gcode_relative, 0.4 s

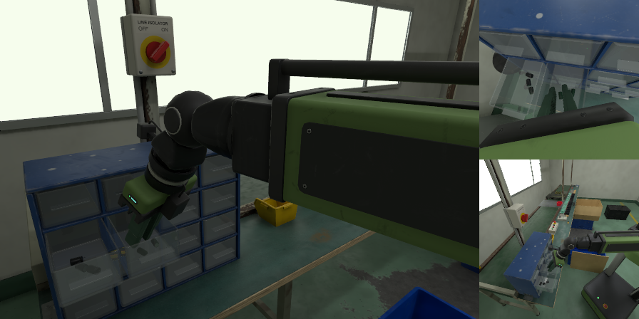R 650 -330 195, 49 -18 -85, -36 -93 0, 16. Camera 401 89 493, 16 -93 -33, -99 -17 0

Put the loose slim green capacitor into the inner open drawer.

G91 G1 X-0.4 Y0.1 Z42.9 A-0.3 B-0.9 C0.0 S16.1
